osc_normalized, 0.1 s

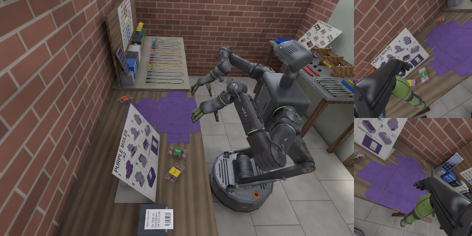R 452 -74 206, 0 0 -100, 100 0 0, 96, tips 15 -12 123, 21 106 124, 4 106 125, -13 107 122, -28 104 102. L 441 226 273, 0 0 -100, -100 0 0, 96, tips 15 12 123, 21 -106 124, 4 -106 125, -13 -107 122, -28 -104 102. Base. Camera 541 918 905, 4 -73 -68, -99 -10 4

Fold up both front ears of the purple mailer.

[-0.001, -0.002, 0.000, 0.000, 0.000, 0.000, -1.00, 0.000, 0.000, 0.000, 0.000, 0.000, 0.000, 0.000, 0.000, 0.000, 0.000, 0.000, 0.000, 0.000, 0.000, 0.000, -0.001, -0.002, 0.001, 0.000, 0.000, 0.000, -1.00, 0.000, 0.000, 0.000, 0.000, 0.000, 0.000, 0.000, 0.000, 0.000, 0.000, 0.000, 0.000, 0.000, 0.000, 0.000, 0.054, -0.122, 0.023]
